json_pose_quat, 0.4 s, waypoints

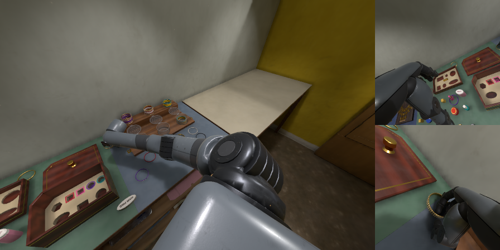R 759 -193 -8, 1 1 -100, 99 13 1, 4, tips 17 31 107, 25 61 108, 6 44 75, -13 41 66. L 536 274 383, 0 0 -100, -100 0 0, 96, tips 17 13 122, 29 -106 123, 6 -107 125, -18 -107 121. Base. Head -54 43. Camera 98 -67 630, 43 -59 -68, -81 -59 0
{"right": {"position": [0.759, -0.193, -0.008], "rotation": [0.001, -0.659, -0.753, -0.006], "gripper": 0.004, "thumb": [0.017, 0.031, 0.107], "index": [0.025, 0.061, 0.108], "middle": [0.006, 0.044, 0.075], "ring": [-0.013, 0.041, 0.066]}, "left": {"position": [0.536, 0.274, 0.383], "rotation": [0.000, -0.707, 0.707, 0.000], "gripper": 0.096, "thumb": [0.017, 0.013, 0.122], "index": [0.029, -0.106, 0.123], "middle": [0.006, -0.107, 0.125], "ring": [-0.018, -0.107, 0.121]}, "base": [0.000, 0.000, 0.000], "head": [-0.942, 0.752]}

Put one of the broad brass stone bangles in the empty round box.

{"right": {"position": [0.759, -0.194, -0.011], "rotation": [0.002, -0.659, -0.752, -0.005], "gripper": 0.000, "thumb": [0.017, 0.037, 0.107], "index": [0.024, 0.054, 0.109]}, "left": {"position": [0.537, 0.273, 0.383]}}
